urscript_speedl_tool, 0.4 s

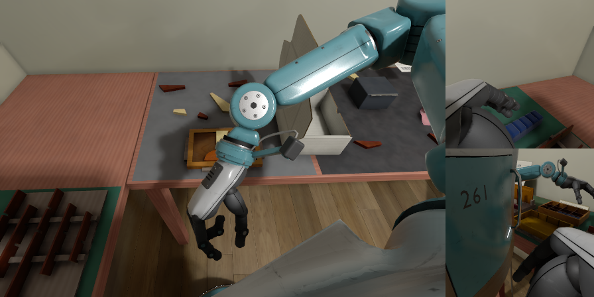R 7 368 84, 27 78 -56, -90 -1 -44, 14, tips 15 26 124, 15 67 125, 6 44 74. L -507 393 -10, 25 57 78, 95 0 -31, 96, tips 15 12 123, 21 -106 124, 4 -106 125. Base. Head -27 53. Camera 552, 0 79 61, 100 0 0

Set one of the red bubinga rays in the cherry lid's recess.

speedl(in_tool([0.000, -0.002, 0.009, -0.05, 0.00, 0.06]), a=5) # right
rq_move(217) # right
set_thumb([0.000, 0.000, 0.000]) # right
set_index([0.000, 0.000, 0.000]) # right
set_middle([0.000, 0.000, 0.000]) # right
speedl(in_tool([0.000, 0.000, 0.000, 0.00, 0.00, 0.00]), a=5) # left
rq_move(0) # left
set_thumb([0.000, 0.000, 0.000]) # left
set_index([0.000, 0.000, 0.000]) # left
set_middle([0.000, 0.000, 0.000]) # left
set_base([0.000, 0.000, 0.000])
set_head([0.00, 0.00])
